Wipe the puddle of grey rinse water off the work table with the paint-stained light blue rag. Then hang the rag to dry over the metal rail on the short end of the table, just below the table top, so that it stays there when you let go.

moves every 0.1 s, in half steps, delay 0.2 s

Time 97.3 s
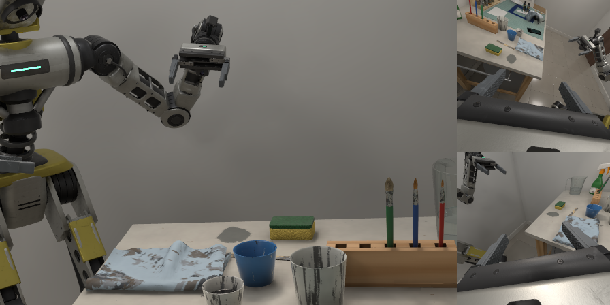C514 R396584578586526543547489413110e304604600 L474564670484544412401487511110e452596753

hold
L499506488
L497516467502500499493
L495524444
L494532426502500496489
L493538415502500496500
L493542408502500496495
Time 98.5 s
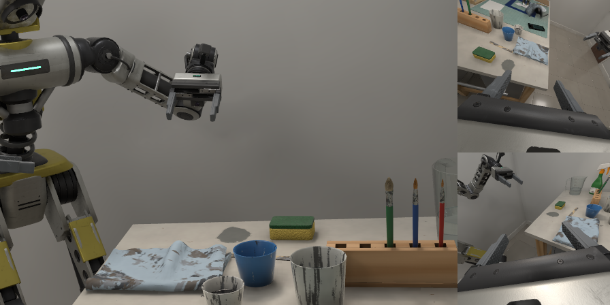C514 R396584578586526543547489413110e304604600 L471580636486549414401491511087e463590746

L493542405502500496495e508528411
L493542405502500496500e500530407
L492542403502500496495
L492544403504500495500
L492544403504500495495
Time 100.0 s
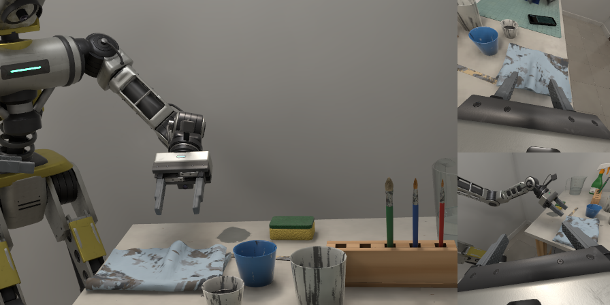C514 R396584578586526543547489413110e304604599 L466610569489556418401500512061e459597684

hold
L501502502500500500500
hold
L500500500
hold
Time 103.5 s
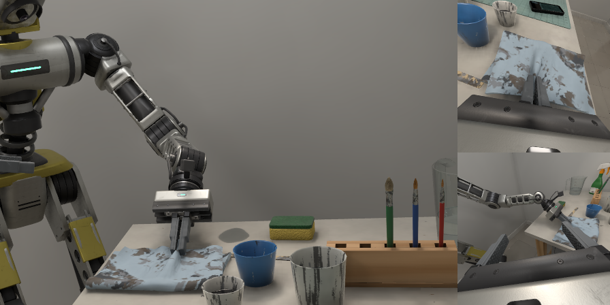C514 R396584578586526543547489413110e304604599 L466627560490556418401500512005e453598676

L502446516502498499500
L504446525502494499500e513502520
L506452541500488500500e511512534
L511462557501482502500e512520549
L514470568501480502500
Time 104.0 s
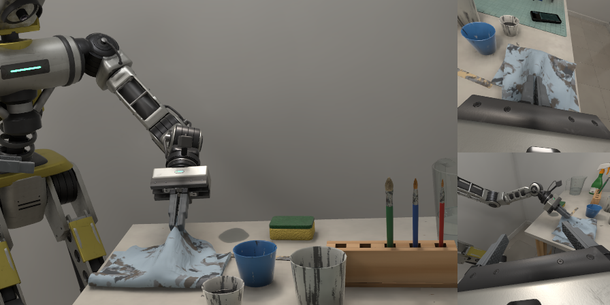C514 R396584578586526543547489413110e304604599 L466615565493556418400500509005e456597679

L512478569502478499500
L510484560502480499500
L507488545500484500500
L504494522
L502500506
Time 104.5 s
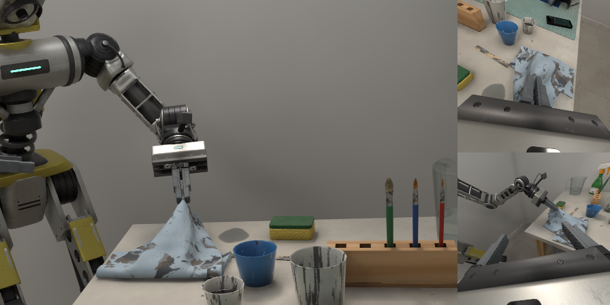C514 R396584578586526543547489413110e304604599 L469608582508557418400500490004e458602693

hold
hold
hold
hold
hold
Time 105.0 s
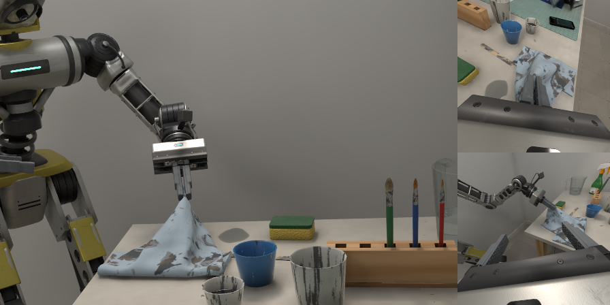C514 R396584578586526543547489413110e304604599 L469608584510557418401500488004e458603695

L511518514501492502500
L523536527501486502500
L532550536500482500500
L539556541502478499500
L541558544503478500500
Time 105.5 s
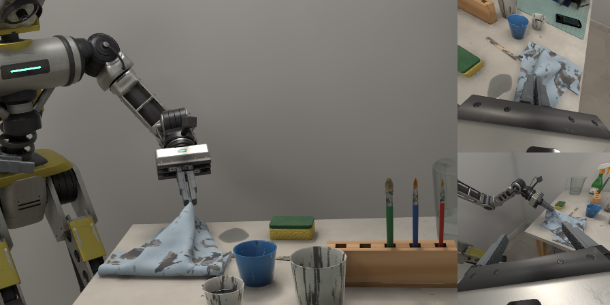C514 R396584578586526543547489413110e304604599 L472613587515557419402500482004e457605698

L543552543501480502500
L547540539500486500500
L551526534502492499500
L555514529
L556508520500498500500
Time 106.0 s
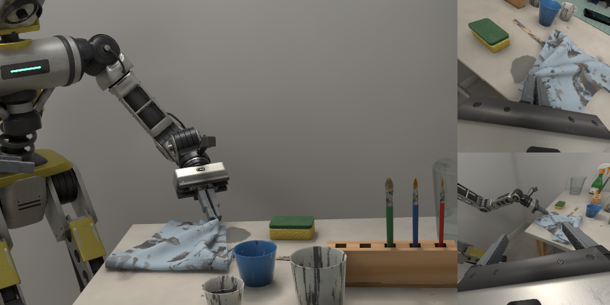C514 R396584578586526543547489413110e304604599 L483625598527558423406500467004e454609709

L560504502
L558504484
L547504466
L532502453
L508502444
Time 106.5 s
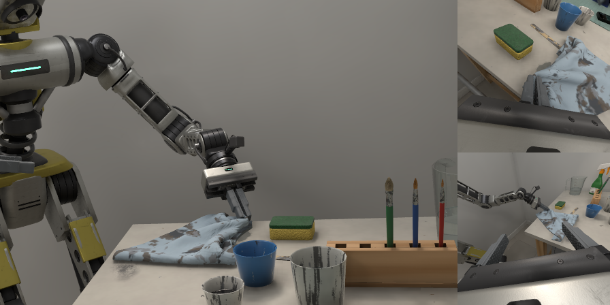C514 R396584578586526543547489413110e304604599 L499627599528558424406500465005e459605710

L486504442
L466502453
L451502465
L442502484
L438502502
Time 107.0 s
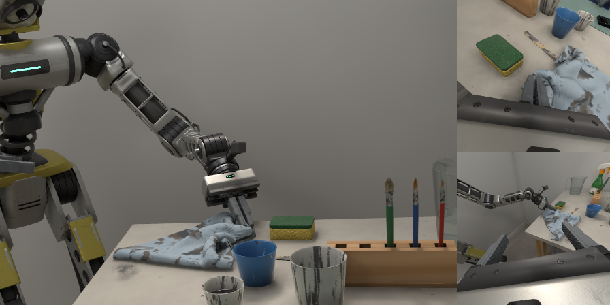C514 R396584578586526543547489413110e304604599 L498627586528558424406500465004e459603697

L441504522
L449502536
L475502549
L496502558
L518502559
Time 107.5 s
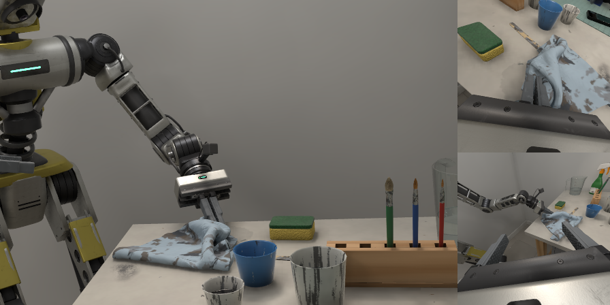C514 R396584578586526543547489413110e304604599 L484627589529558424406500465005e453609700

L534502552
L548502534
L558502516
L564502504
L562502493
